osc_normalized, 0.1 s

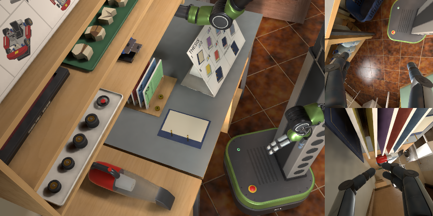R 690 -361 240, 30 77 -56, -87 47 18, 14, tips 0 -16 146, 12 15 146, -12 15 146. L 138 221 118, 28 1 -96, -96 -3 -28, 126, tips 0 75 145, 12 -74 147, -12 -74 147. Base. Camera 670 798 1485, -4 -55 -84, -98 19 -8

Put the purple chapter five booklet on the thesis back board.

[0.003, 0.016, 0.000, -0.014, -0.004, 0.003, 0.78, 0.000, 0.000, 0.000, 0.000, 0.000, 0.000, 0.000, 0.000, 0.000, -0.002, 0.004, -0.001, 0.000, 0.000, 0.000, -1.00, 0.000, 0.000, 0.000, 0.000, 0.000, 0.000, 0.000, 0.000, 0.000, 0.000, 0.000, 0.000]
